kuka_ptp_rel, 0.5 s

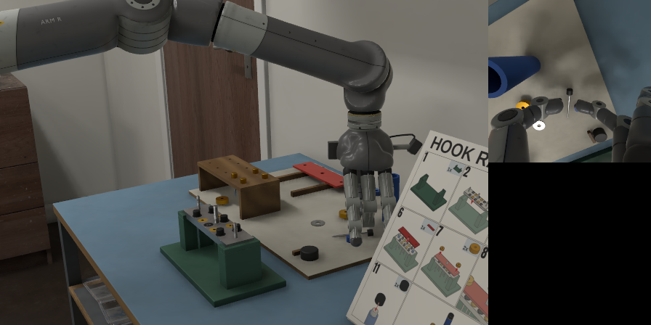R joints 2 79 -46 45 21 83 67, 763 -242 39, -3 -4 -100, -55 -83 6, 19, tips 0 -23 158, 30 123 158, 0 20 160, -30 125 157. Torso joints 774. Base. Camera -24 -1138 540, 49 82 -31, 85 -53 -5

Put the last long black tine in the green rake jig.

PTP_REL {A1 2.01, A2 2.08, A3 -0.22, A4 -5.26, A5 -0.94, A6 2.44, A7 0.66}
GRIP(19.0)
